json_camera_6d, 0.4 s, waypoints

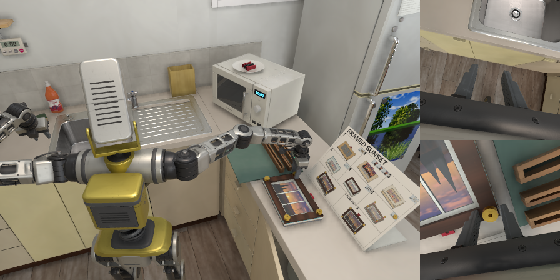R 416 160 1366, 1 80 61, -8 -60 79, 35. L -735 -16 1231, -13 41 90, 96 -18 22, 40. Base. Camera 1007, -1 -80 -60
{"right": {"position": [0.416, 0.160, 1.366], "rotation": [-0.997, 0.057, -0.059, -0.082, -0.603, 0.793], "gripper": 0.035}, "left": {"position": [-0.735, -0.016, 1.231], "rotation": [-0.248, -0.895, 0.371, 0.960, -0.175, 0.219], "gripper": 0.040}, "base": [0.000, 0.000, 0.000]}

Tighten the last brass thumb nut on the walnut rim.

{"right": {"position": [0.416, 0.160, 1.366], "rotation": [-0.513, 0.523, -0.681, -0.859, -0.305, 0.413], "gripper": 0.035}, "left": {"position": [-0.735, -0.016, 1.231], "rotation": [-0.248, -0.895, 0.371, 0.960, -0.175, 0.219], "gripper": 0.040}, "base": [0.000, 0.000, 0.000]}
